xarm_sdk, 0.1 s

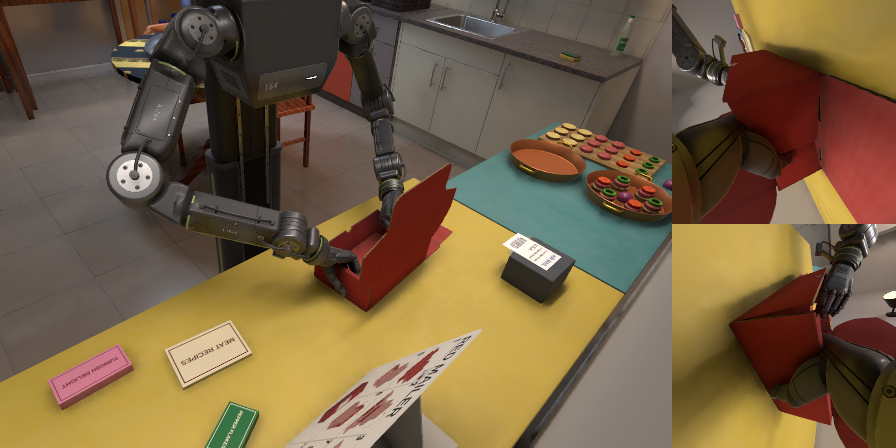R 463 -103 22, 55 5 -83, -12 99 -1, 4, tips 11 24 105, 14 41 104, 4 41 104, -11 41 102, -23 42 92. L 442 114 47, 88 9 -47, -9 100 2, 0, tips 11 -37 102, 18 -47 107, 3 -45 106, -8 -28 96, -23 -40 92. Base. Camera 915 -618 718, -56 57 -61, 66 74 8
right.set_servo_cartesian([462.7, -103.2, 21.6, -179.2, 33.7, -172.9])
right.set_gripper_position(44)
right.move_thumb(10.6, 24.2, 105.0)
right.move_index(14.4, 40.5, 104.4)
right.move_middle(3.9, 41.5, 103.8)
right.move_ring(-11.1, 41.2, 102.1)
right.move_little(-22.6, 41.5, 91.5)
left.set_servo_cartesian([441.9, 114.4, 47.5, 177.1, 61.6, -177.2])
left.set_gripper_position(0)
left.move_thumb(10.8, -37.3, 101.6)
left.move_index(17.9, -46.7, 106.7)
left.move_middle(2.7, -45.3, 106.0)
left.move_ring(-7.6, -27.6, 95.7)
left.move_little(-22.8, -40.0, 92.1)
base.move(0.0, 0.0, 0.0)

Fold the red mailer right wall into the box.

right.set_servo_cartesian([463.5, -101.7, 10.5, -180.1, 35.1, -172.7])
right.set_gripper_position(0)
right.move_thumb(12.6, 38.2, 101.0)
right.move_index(16.4, 34.5, 101.4)
right.move_middle(3.9, 40.5, 102.8)
right.move_ring(-10.1, 40.2, 101.1)
right.move_little(-22.2, 41.3, 91.4)
left.set_servo_cartesian([441.6, 114.7, 42.2, 176.1, 62.1, -178.4])
left.move_thumb(11.9, -67.7, 80.5)
left.move_index(15.2, -17.7, 90.7)
left.move_middle(4.6, -30.4, 97.0)
left.move_ring(-10.2, -39.4, 102.8)
left.move_little(-22.6, -39.9, 92.1)
